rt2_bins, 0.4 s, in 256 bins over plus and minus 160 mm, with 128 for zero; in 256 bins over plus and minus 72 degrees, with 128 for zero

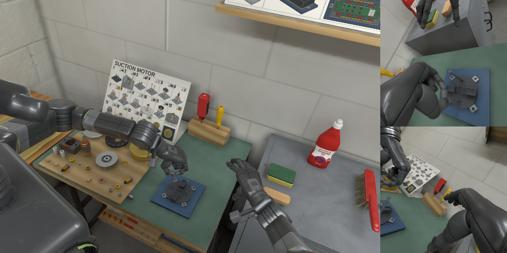R 558 -184 152, 33 56 -76, 49 59 64, 96, tips 15 -12 123, 21 106 124, 4 106 125, -13 107 122, -28 104 102. L 474 0 111, 0 0 -100, -76 65 0, 0, tips 17 -40 107, 19 -51 108, 7 -44 73, -10 -41 65, -21 -39 59. Base. Camera -17 -388 868, 63 44 -64, 62 -79 7

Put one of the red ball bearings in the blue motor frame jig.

0 128 128 128 128 128 128 0 128 128 128 128 128 128 128 128 128 128 128 128 128 128 128 128 128 128 128 128 128 219 127 141 129 125 111 129 128 128 130 128 128 130 128 128 129 128 128 128
